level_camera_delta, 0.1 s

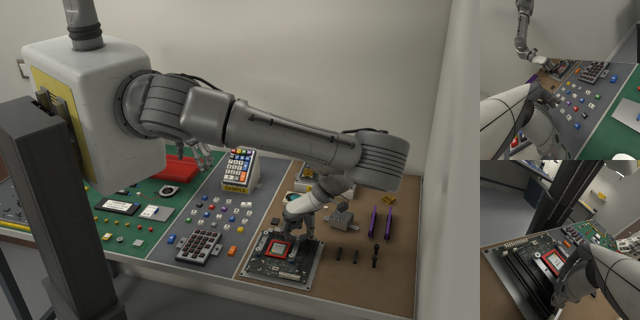R 104 844 976, -2 100 0, -100 -2 4, 0, tips 18 40 121, 19 63 123, 7 48 68, -11 46 60. L -215 747 1274, 1 100 0, -76 0 65, 104, tips 9 10 133, 25 -112 135, 7 -113 135, -11 -113 131. Base. Camera 880, -4 51 86, 100 7 0

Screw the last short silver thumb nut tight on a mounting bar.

R500500498501547499501t504530483i507470478m500500500r500499501 L500500500500500500500 B500500500
